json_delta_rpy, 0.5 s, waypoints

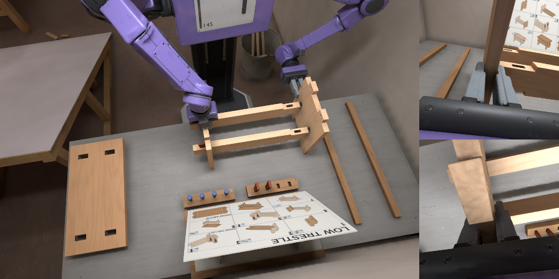R 412 -136 199, 0 5 -100, 5 100 5, 23. L 331 264 143, 100 -5 1, -5 -100 -1, 18. Base. Camera 819 -171 1031, -39 4 -92, 20 98 -4

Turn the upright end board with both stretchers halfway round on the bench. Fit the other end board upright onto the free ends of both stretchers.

{"right": {"position": {"x": -1.1, "y": 0.3, "z": 3.9}, "rotation": {"roll": 1.8, "pitch": -0.2, "yaw": 0.0}, "grip": 0.00}, "left": {"position": {"x": -1.9, "y": -16.2, "z": -0.6}, "rotation": {"roll": -0.4, "pitch": -2.1, "yaw": -0.5}, "grip": 0.00}, "base": {"forward": -0.2, "left": 0.0, "turn_left": 0.0}}
